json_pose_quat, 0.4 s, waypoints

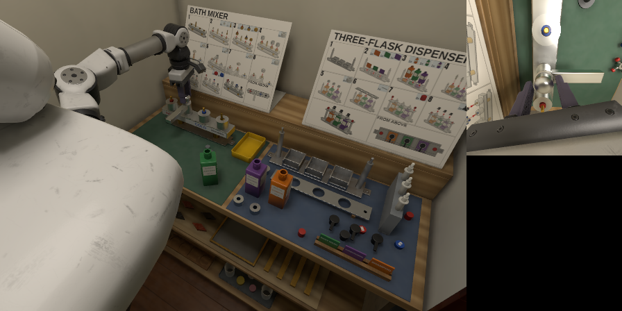R 819 208 146, 0 0 -100, -99 -14 0, 40. Camera 97 -315 676, 66 30 -69, 40 -91 -1
{"arm": {"position": [0.819, 0.208, 0.146], "rotation": [0.003, -0.756, 0.655, 0.000], "gripper": 0.040}}

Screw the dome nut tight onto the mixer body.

{"arm": {"position": [0.819, 0.208, 0.145], "rotation": [-0.001, -0.874, 0.486, -0.002], "gripper": 0.021}}
